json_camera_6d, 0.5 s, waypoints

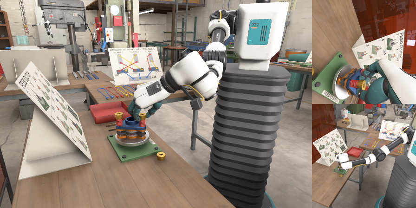R -43 36 659, -24 56 79, -92 13 -37, 19, tips 17 30 124, 23 63 126, 6 64 125, -10 42 56, -22 42 51. Base. Camera 373, 1 -95 -33
{"arm": {"position": [-0.043, 0.036, 0.659], "rotation": [0.310, 0.819, -0.482, -0.920, 0.131, -0.369], "gripper": 0.019, "thumb": [0.017, 0.030, 0.124], "index": [0.023, 0.063, 0.126], "middle": [0.006, 0.064, 0.125], "ring": [-0.010, 0.042, 0.056], "little": [-0.022, 0.042, 0.051]}, "base": [0.000, 0.000, 0.000]}

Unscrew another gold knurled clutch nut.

{"arm": {"position": [-0.043, 0.034, 0.658], "rotation": [0.401, 0.803, -0.441, -0.860, 0.164, -0.483], "gripper": 0.003, "thumb": [0.019, 0.063, 0.109], "index": [0.020, 0.043, 0.117], "middle": [0.005, 0.046, 0.117], "ring": [-0.011, 0.043, 0.056], "little": [-0.021, 0.041, 0.051]}, "base": [0.000, 0.000, 0.000]}
